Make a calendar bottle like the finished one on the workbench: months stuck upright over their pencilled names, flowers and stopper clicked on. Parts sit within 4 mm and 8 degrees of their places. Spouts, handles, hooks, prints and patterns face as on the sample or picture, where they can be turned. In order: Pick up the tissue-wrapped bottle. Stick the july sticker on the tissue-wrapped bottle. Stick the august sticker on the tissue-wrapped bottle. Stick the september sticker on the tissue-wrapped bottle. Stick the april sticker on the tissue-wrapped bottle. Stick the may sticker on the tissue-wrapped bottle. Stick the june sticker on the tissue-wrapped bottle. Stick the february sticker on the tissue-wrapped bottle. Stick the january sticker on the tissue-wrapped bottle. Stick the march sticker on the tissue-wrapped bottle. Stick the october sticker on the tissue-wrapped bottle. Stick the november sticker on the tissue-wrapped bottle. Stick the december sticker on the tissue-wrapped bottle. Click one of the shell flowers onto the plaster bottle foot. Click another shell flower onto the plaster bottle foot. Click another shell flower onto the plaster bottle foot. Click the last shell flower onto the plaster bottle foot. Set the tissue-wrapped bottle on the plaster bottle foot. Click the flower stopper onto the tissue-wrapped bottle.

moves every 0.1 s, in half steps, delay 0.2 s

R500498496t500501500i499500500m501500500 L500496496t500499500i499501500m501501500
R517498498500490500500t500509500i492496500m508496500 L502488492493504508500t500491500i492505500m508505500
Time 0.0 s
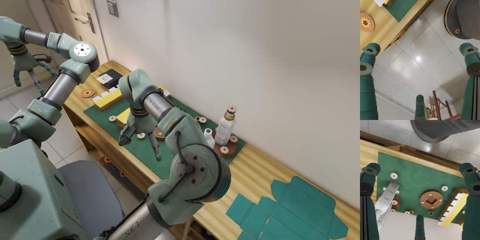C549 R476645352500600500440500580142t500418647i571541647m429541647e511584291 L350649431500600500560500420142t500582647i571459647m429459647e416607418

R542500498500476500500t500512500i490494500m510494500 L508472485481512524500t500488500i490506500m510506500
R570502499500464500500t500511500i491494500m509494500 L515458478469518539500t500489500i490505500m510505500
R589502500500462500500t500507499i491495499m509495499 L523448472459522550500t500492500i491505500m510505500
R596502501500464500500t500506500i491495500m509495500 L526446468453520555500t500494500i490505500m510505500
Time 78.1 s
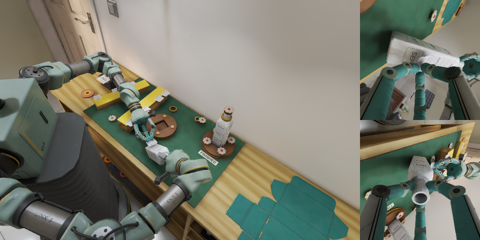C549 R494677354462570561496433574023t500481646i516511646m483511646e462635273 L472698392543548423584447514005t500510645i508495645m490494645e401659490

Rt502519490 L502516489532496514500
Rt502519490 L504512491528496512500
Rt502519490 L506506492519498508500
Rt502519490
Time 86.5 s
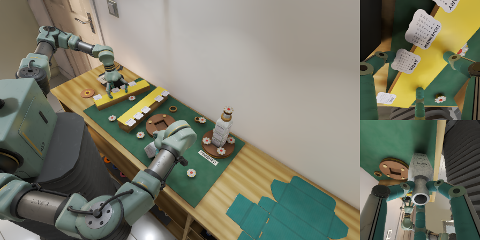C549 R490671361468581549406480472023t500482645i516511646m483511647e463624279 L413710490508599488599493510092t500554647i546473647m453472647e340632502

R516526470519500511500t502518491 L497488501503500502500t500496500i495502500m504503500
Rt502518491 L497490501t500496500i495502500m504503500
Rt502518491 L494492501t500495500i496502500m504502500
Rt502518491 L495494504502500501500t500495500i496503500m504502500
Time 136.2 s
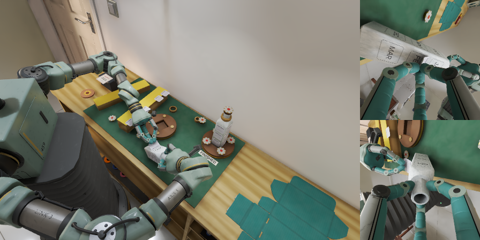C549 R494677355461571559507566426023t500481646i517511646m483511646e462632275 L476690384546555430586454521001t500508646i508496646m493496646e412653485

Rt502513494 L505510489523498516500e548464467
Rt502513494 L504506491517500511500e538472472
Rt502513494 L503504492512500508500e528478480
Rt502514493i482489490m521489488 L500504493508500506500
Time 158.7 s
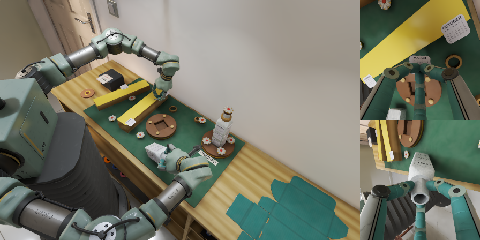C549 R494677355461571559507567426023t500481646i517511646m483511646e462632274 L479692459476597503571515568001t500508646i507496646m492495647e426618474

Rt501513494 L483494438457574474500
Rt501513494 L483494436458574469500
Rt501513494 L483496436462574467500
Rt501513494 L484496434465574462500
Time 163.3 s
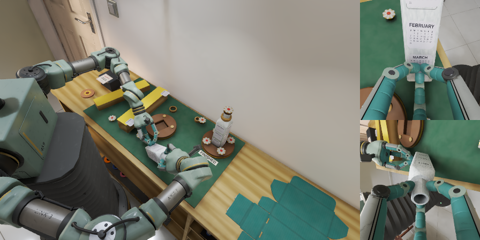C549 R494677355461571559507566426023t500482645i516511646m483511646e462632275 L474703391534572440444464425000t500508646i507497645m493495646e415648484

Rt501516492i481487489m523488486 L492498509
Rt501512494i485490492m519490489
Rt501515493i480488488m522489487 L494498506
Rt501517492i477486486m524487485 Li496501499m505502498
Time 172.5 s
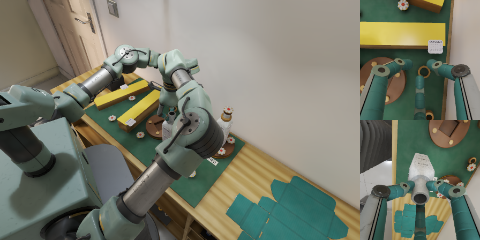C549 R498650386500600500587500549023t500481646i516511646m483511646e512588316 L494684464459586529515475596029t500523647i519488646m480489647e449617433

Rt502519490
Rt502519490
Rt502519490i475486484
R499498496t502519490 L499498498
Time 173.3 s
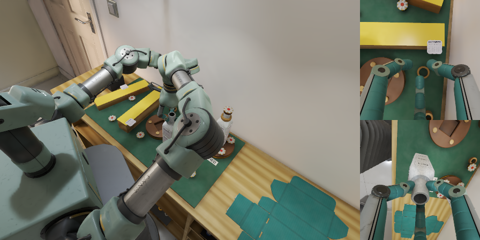C549 R498654386501600499587500550023t500481646i516511646m483511646e512590317 L494685467459586529515475596029t500523647i519488646m480489647e450619433

R499540496t502519490 L501540553
R498518494t502519490 L497540534
R498500494t502519490m525487485 L494526512
Rt502519490
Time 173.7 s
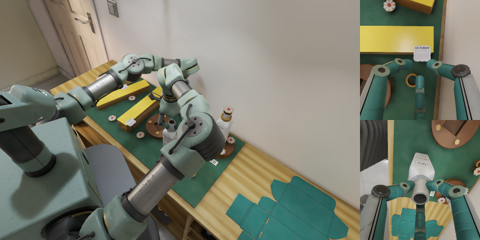C549 R498664386502600499586499551023t500481646i516511646m483511646e514595319 L494693477459586529515475596029t500523647i519488646m480489647e455627430

Rt502519490
Rt502519490 L497498495500502500500
Rt502519490
Rt502519490
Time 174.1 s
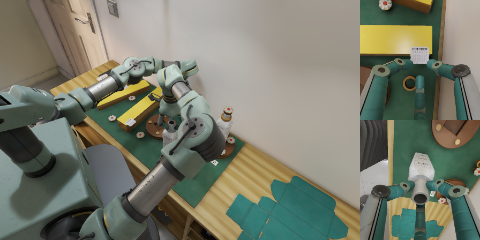C549 R498664386502600499586499551023t500481646i516511646m483511646e514595319 L494695478459586529516475595029t500523647i519488646m480489647e455629430

Rt502519490
Rt502519490 L497494495
R508494487502500503500t502519490 L492500499
R528494470511500512500t502519490 L483514504
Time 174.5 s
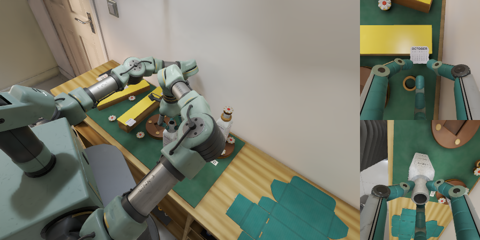C549 R498664386502600499586499551023t500481646i516511646m483511646e514595319 L494695478459586530516475595029t500523647i519488646m480489647e455629430

R550496453521500522500t502519490 L479526508502498499500
R568502440526500530500t502519490 L479530508
R573508434530500535500t502519490i475485484 L483526504
R572514432530500535500t502519490 L485522503
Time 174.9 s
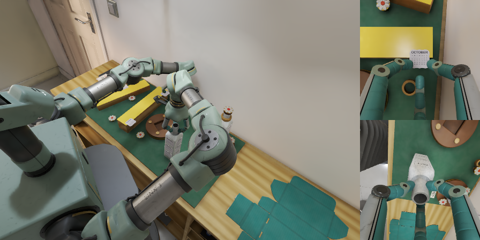C549 R505664380491599508586504551023t500481646i516511646m483511646e525599306 L491699480459586530515475595029t500523647i519488646m480489647e453631432

R570518433530500535500t502519490 L485514503t500498500i499501500m502501500
R567526435530500535500t502519490 L488506501t500496499i496502499m504503499
R568534437530500535500t502519490i476486485 Lt500495500i497502500m504502500
R567540438530500535500t502519490 L495496496t500499500i499501500m501500500
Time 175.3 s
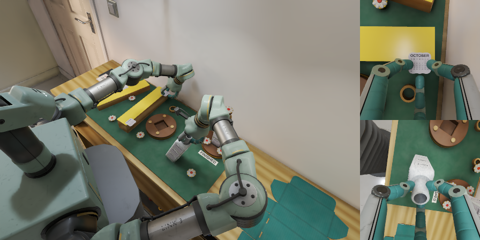C549 R517667369470592526584513553023t500481646i517511646m484511646e538613283 L490703481459586530515474595026t500521647i518489646m482490646e451633433

R561544444529500534500t502519490 Lt500497499i497502499m504502499
R551542451526500530500t502519490 L498494497t500498500i499501500m502501500
R536534465521500522500t502519490 L499494496t500496501i497502501m503502501
R518518480t502519490i475486484 L501494494t500496501m503502501
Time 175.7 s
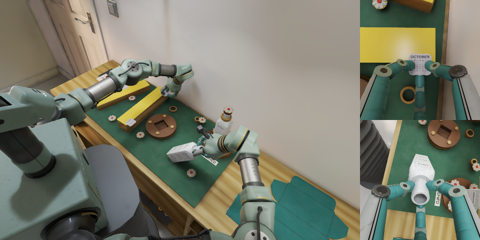C549 R529674360452577541581520555023t500481646i517511646m484511646e542629266 L489702481459586530515474595018t500517646i515491646m485491646e451633433

Rt502519490 L503494493t500495500i497502500m504503500
R497498500501500502500t502519490 Lt500494500i495503500m505503500
Rt502519490i476485484 Lt500494500m505503500
Rt502519490 Lt500494500i496502500m505503500
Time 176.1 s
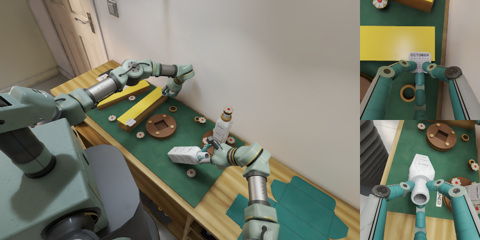C549 R531676357448572545580522557023t500481646i516511646m483511646e542634263 L490702481459586530515474595009t500511647i512493647m489494647e452633432

Rt502519490 Lt500499500i495503500m506503500
Rt502519490 Lt500500499i495503500m502501499
Rt502519490 Li495503500
Rt502519490 Lt500494497i496501497m507504496
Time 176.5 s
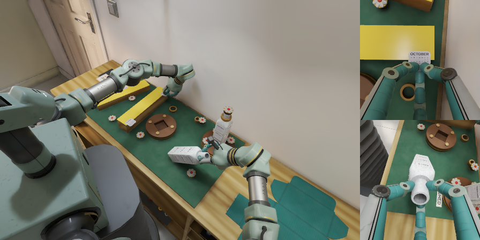C549 R531677357448572546580522556023t500481646i517511646m484511646e542634263 L491702480459586530515474595003t500510648i508496648m491495649e452633432

Rt502519490 L493498497t500493498i495502496m509505496
Rt502519490 L493494500
Rt502519490 L491490501
Rt502519490 L490484503
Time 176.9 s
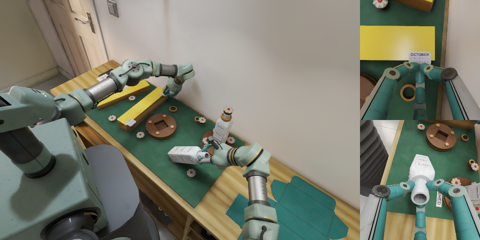C549 R531677357448572546580522556023t500481646i517511646m484511646e542634263 L490702481459586530516474595001t500507647i508496647m492496648e452633433

Rt502519490 L490476500m507504496
Rt502519490i476486485 L495462496
Rt502519490 L499454488492510499500
Rt502519490 L499454478475530496500
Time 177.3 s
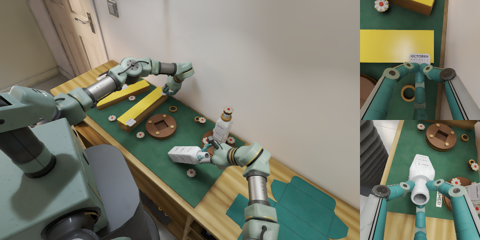C549 R531676358448572546580522556023t500481646i517511646m484511646e542634263 L489698481460586530516474595000t500507647i507496647m492495648e451630434

Rt502519490 L502460464460552492500
Rt502519490i476485484 L502468447452566487500
Rt502519490 L505472431451574483500
Rt502519490 L508474418453578479500
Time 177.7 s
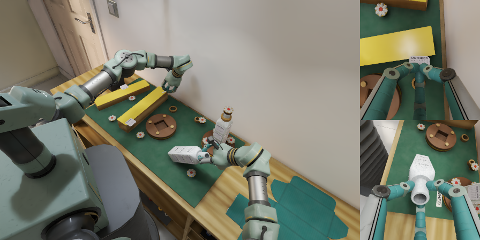C549 R531677358448572546580522556023t500481646i516511646m484511646e542634263 L491692476470593521539492592000t500507647i507496647m492495648e443623438

Rt502519490i476486485 L510474410458580476500
Rt502519490 L512476403462582473500
Rt502519490 L513474398466582470500
Rt502519490 L513476393470582468500
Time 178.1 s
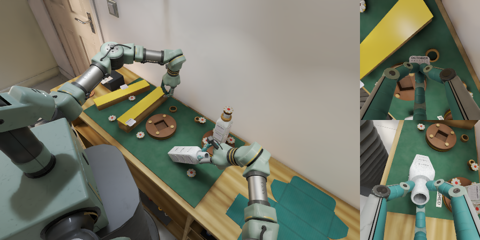C549 R531676358448572546580522556023t500481646i516511646m484511646e542634263 L493688460490599505578505562000t500507647i507496647m492495648e430620444

Rt502519490 L513476390473582462500
Rt502519490 L514476388477582460500
Rt502519490 L514476385480580455500
Rt502519490 L516476384485578452500
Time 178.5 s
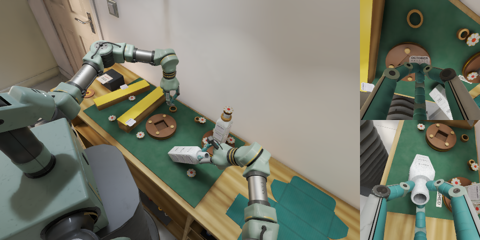C549 R531676358448572546580522556023t500481646i516511646m484511646e542634263 L497684441510599488598492515000t500507647i507496647m492495648e420622448

Rt502519490 L514478385490578448500
Rt502519490 L515476386494576446500
Rt502519490 L515478386498574442500
Rt502519490 L516478388502570440500
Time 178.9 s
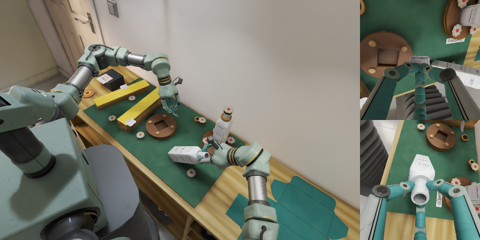C549 R531676358448572546580522556023t500481646i516511646m484511646e542634263 L500680420530591472588462470000t500507647i507496647m492495648e413627450

Rt502519490 L516480391507568437500
Rt502519490m524487485 L515482394510566434500
Rt502519490 L515484396512562430500
Rt502519490 L516484401515558428500
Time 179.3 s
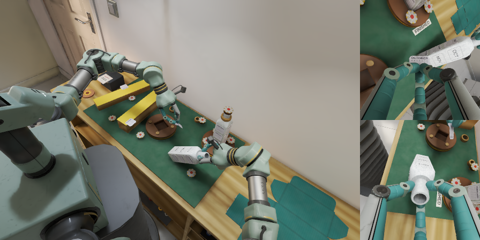C549 R531676358448572546580522556023t500481646i516511646m483511646e542634263 L504676400547578458547438438000t500507647i507496647m492495648e410633450

Rt502519490 L516486408518554426500
Rt502519490 L516490415522550423500
Rt502519490 L516494425523542425500e510544493
Rt502519490 L516500440521534436500
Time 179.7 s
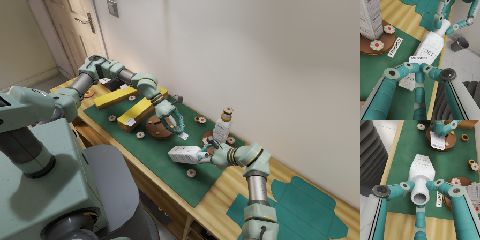C549 R531676358448572546580522556023t500481646i516511646m484511646e542634263 L508674383562558447494436423000t500507647i507496647m492495648e410642450

Rt502519490 L514502458515522452500
Rt502519490 L508504477509512474500
Rt502519490 L503500490
Rt502519490
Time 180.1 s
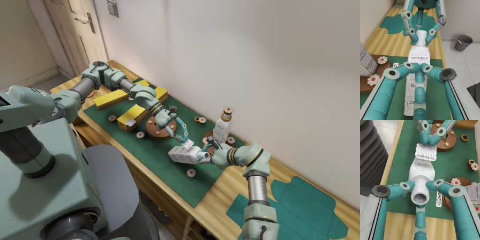C549 R531676358448572546580522556023t500481646i516511646m484511646e542634263 L511674375569543441462452421000t500507647i507496647m492495648e412647449

Rt502519490
Rt502519490 Li495501498m506505497
Rt502519490
Rt502519490
Rt502519490 L499498498
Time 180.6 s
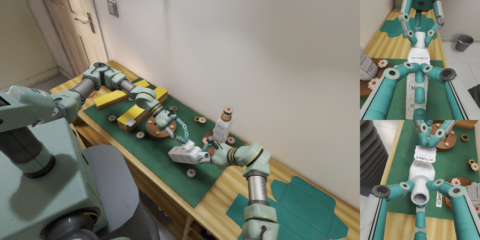C549 R531676358448572546580522556023t500481646i516511646m484511646e542634263 L511674375569543441462453421000t500507647i507496647m492495648e412648449

Rt502519490 L500498500
Rt502519490
Rt502519490 L499498498
Rt502519490
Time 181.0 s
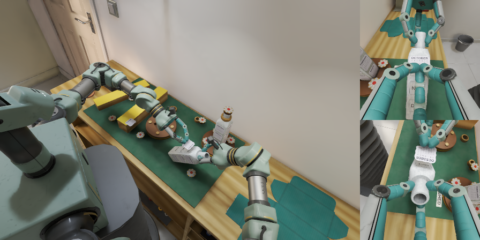C549 R531676358448572546580522556023t500481646i516511646m484511646e542634263 L511674375569543441462452421000t500507647i507496647m492495648e412647449

Rt502519490
Rt502519490i476485485 L498498497
Rt502519490 L504508495499504498500
Rt502519490 L510518493500508497500
Rt502519490 L508526494506508505500
Rt502519490 L503526498514504512500
Rt502519490 L499524496519502521500
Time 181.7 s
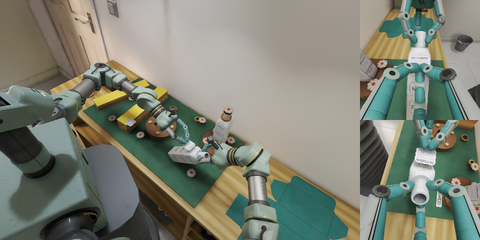C549 R531676358448572546580522556023t500481646i517511646m484511646e542634263 L512676374567542439459453422000t500507647i507496647m492495648e414648448

Rt502519490 L503520493525500524500
Rt502519490 L506516491526498526500
Rt502519490 L507512490522498524500
Rt502519490 L506508491515498518500
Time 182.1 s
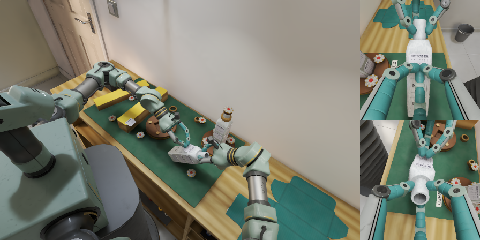C549 R531676358448572546580522556023t500481646i517511646m484511646e542634263 L513681374560557444464457417000t500507647i507496647m492495648e421643447

Rt502519490 L504506492512500514500
Rt502519490i476485484 L503504493509500509500
Rt502519490 L503504493506500505500
Rt502519490i476485484 L503504493
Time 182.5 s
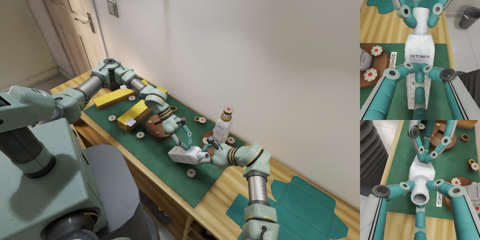C549 R531677357448572546580522556023t500481646i516511646m483511646e542634263 L514684373554568451469462413000t500507647i507496647m492495648e428639446

Rt502519490 Li496503497m506506496
Rt502519490
R494496502t502519490
Rt502519490 L496498498
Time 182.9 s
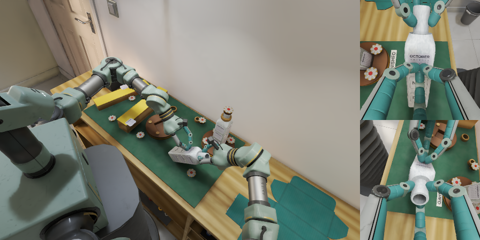C549 R531677357448572545580522556023t500481646i516511645m483511646e542634263 L514684373553570452469463412000t500506647i508496646m492495648e429638445

Rt502519490 L493494500
Rt502519490i477485485 L490496503
Rt502519490i478485486 L489500505
Rt502519490i479486487
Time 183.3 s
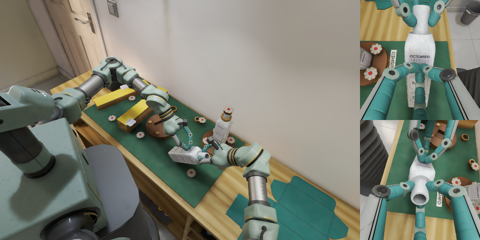C549 R531677357448572546580522556023t500481646i516511645m483511646e542634263 L514684373553570452469463412000t500506647i507496646m492496648e428638446

Rt502519490
Rt502519490i477486486
Rt502519490
Rt502519490
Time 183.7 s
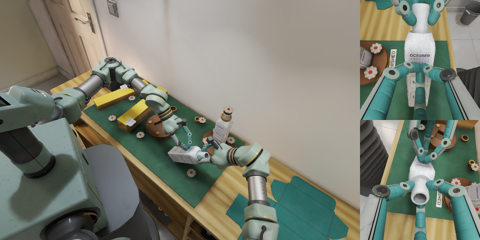C549 R531676358448572546580522556023t500481646i517510646m484511646e542634263 L513684373553570452469463412001t500507647i508497646m492496648e427639446

Rt502519490 Lt500497498i496501498m506504496
Rt502519490 L499500498t500499500i498500500m502501499
Rt502519490 L503502493t500501500i501500500m499500500
Rt502519490i476486485 L502508496t500502500i502499500m498499500
Rt502519490i476485484 L494514502t500503500i503498500m497499500
Rt502519490m524487486 L487520509t500504500i504498500m497498500
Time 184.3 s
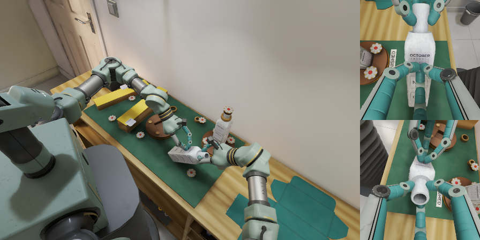C549 R531677357448572546580522556023t500481646i517511646m483511646e542634263 L514684373553570452469463412003t500508647i509496647m491495648e428639445

Rt502519490i477485485 L479526515t500513500i509494500m490494499
Rt502519490i477486486 L471524521497500500500t500517499i513491500m485490499
Rt502520490i478486487 L465518527496500498500t500517499i513490500m483489499
Rt502519490i476485485 L466492529490500490500t500509500i508493500m492495500
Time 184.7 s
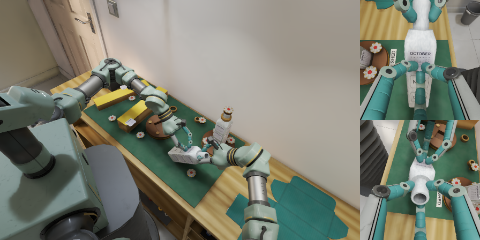C549 R531677357448572546580522556023t500481646i517510646m484511646e542634263 L513686374554569452469463412012t500515646i515494646m490495646e425641447

Rt502519490 L466480531487498489500i504497500m496498500
Rt502519490 L456480546485488506500t500508501i508495501m492495501
Rt502519490 L446488565484474526500t500516501i514492501m485491501
Rt502519490 L436496587482466540500t500515500m486492500e428472512
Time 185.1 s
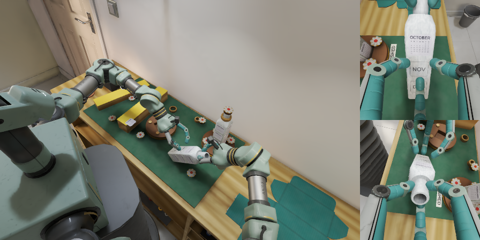C549 R531677358448572546580522556023t500481646i517511646m484511646e542634263 L507687380557564448468459414040t500529646i525485646m476487646e413643449

Rt502519490 L428502600483462542500
Rt502519490 L424506608484464540500
Rt502519490 L421506610488466538500
Rt502519490 L423506609488466535500
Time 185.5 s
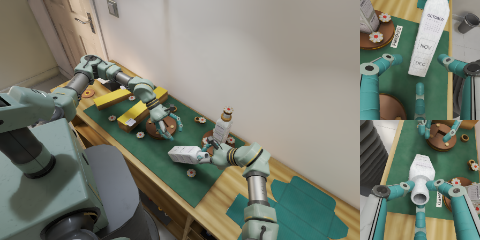C549 R531677358448572546580522556023t500481646i517511646m484511646e542634263 L495687396552571452496446416072t500545646i538478647m462478646e398638451

Rt502519490 L423508609490468531500
Rt502519490 L423508609492468530500
Rt502519490 L423510609492468530500
Rt502519490 L423508609494468529500
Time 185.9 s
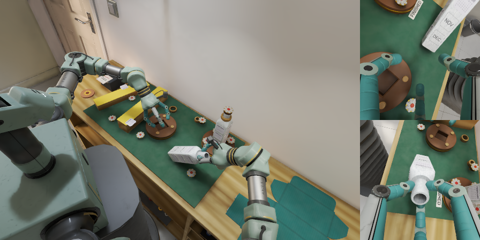C549 R531677358448572546580522556023t500481646i517511646m484511646e542634263 L481689416545578457525442422073t500545646i538478647m461478646e383636450

Rt502519490 L424510608494468529500
Rt502519490 L425508609495468528500e464488494
Rt502519490 L425510609495466528500
Rt502519490 L423510609497466527500
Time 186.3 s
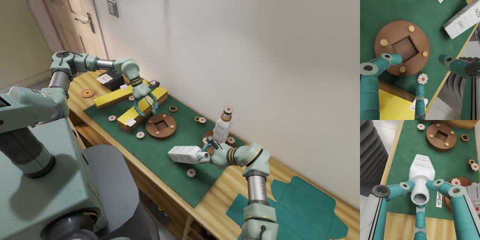C549 R531677358448572546580522556023t500481646i517511646m484511646e542634263 L468691436539584461550445432073t500545646i538478647m461478646e374635448

Rt502520490 L423510609497466527500
Rt502519490 L423510609498466526500
Rt502519489i477486485 L424510608498464526500
Rt502519490 L424512608498462526500
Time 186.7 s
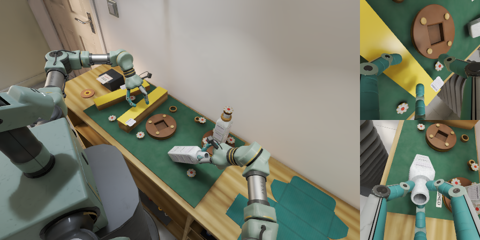C549 R531677358448572546580522556023t500481646i517511646m484511646e542634263 L454693456533588466571454447073t500545646i538478647m461478646e370634447

Rt502519490 L424512608498460526500
Rt502519490 L424512608500460524500
Rt502519490 L424512608501458526500
Rt502519490 L426514606502454528500
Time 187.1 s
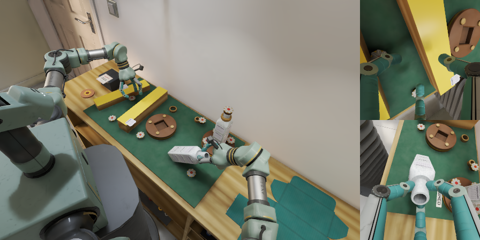C549 R531677358448572546580522556023t500481645i516511646m483511646e542634263 L440696476526592472587465466073t500545646i538478647m461478646e371634448

Rt502519490 L428516602504450529500
Rt502519490 L438522585505450528500
Rt502519490 L453528565507454524500e550504511
Rt502519490 L472522537506468515500e535504507
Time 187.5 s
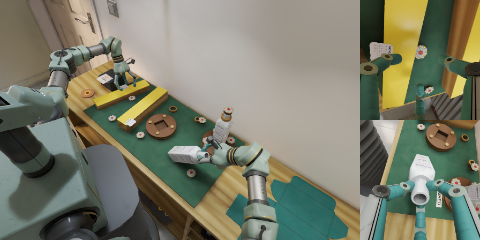C549 R531677358448572546580522556023t500481645i516511646m483511646e542634263 L427699495518596478598481493073t500545646i538478647m461478646e378635450

R498498497t502519490 Le521500505
Rt502519490 L497500502502494503500
Rt502519490
Rt502519490 L500496497
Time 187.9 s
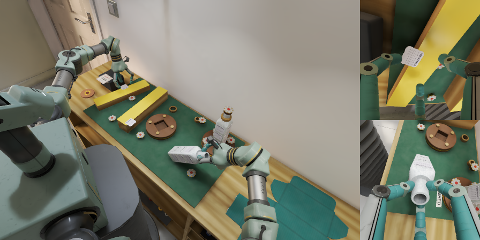C549 R531677358448572546580522556023t500481645i516511646m483511646e542634263 L422703503512598483599489511073t500545646i538478647m461478646e382635450

Rt502519490
Rt502519490m524488486
Rt502519490 L499496496
Rt502519490
Rt502519490 L501494494
Rt502519490
Rt502519490 L499496496
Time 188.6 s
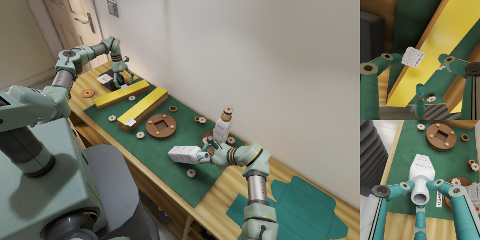C549 R531677358448572546580522556023t500482645i517511646m484511646e542634263 L422703503512598484599490511073t500545646i538478647m461478646e382635450

Rt502519490
Rt502519490
Rt502519490 L498502497
Rt502519490 L498516497500502500500
Rt502519490 L498530497
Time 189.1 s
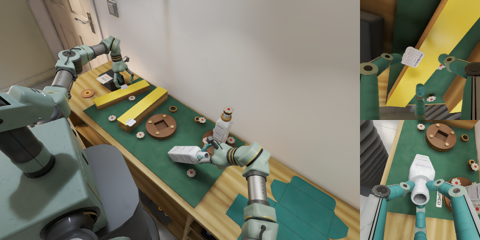C549 R531677358448572546580522556023t500482645i517511646m484511646e542634263 L422703503512598484599490511073t500545646i538478647m461478646e382635450

Rt502519490 L500536497
Rt502519490 L500530497
Rt502519490 L499518496
Rt502519490 L498508494
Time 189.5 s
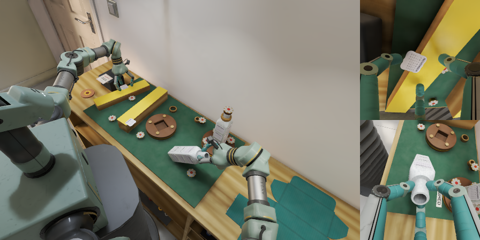C549 R531677358448572546580522556023t500482645i517511646m484511646e542634263 L422709503512598483599490510073t500545646i538478647m461478646e383637450

Rt502519490
Rt502519490
Rt502519490 Lt500497500i498501499m502501500
Rt502519490 L500498497i496503499m504502500
